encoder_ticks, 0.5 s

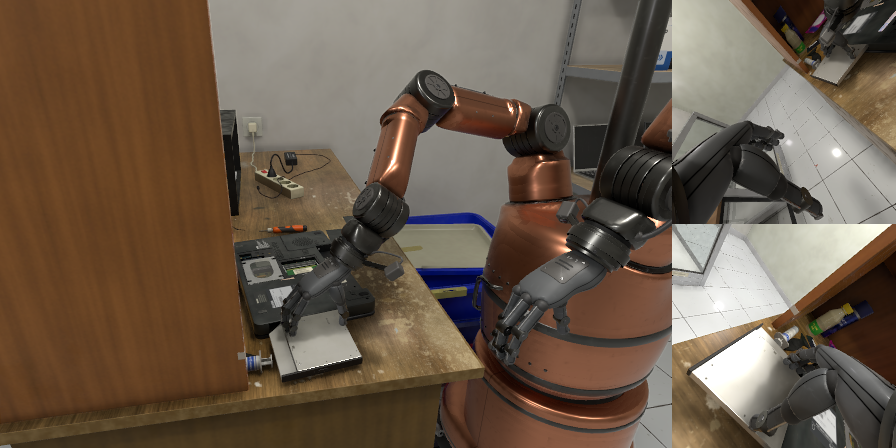R joints -5 71 27 74 79 -44 -96, 633 56 39, 3 0 -100, 100 1 3, 77, tips 13 -2 105, 17 86 104, 3 89 104, -10 92 101. L joints 6 12 -15 127 -25 0 -1, 438 302 146, -1 0 -100, -100 0 1, 81, tips 13 10 103, 18 -89 104, 3 -89 105, -11 -90 102. Torso joints 35. Camera 803 627 483, -30 -86 -40, -94 33 0
1991,2859,2356,2885,2945,1545,951,77,13,-2,105,17,86,104,3,89,104,-10,92,101,2120,2187,1875,3496,1758,2047,2034,81,13,10,103,18,-89,104,3,-89,105,-11,-90,102,35

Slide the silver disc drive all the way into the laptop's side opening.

1994,2855,2353,2892,2941,1546,956,81,13,-20,98,17,99,98,3,100,99,-10,99,97,2120,2187,1875,3496,1758,2047,2034,81,13,10,103,18,-89,104,3,-89,105,-11,-90,102,35
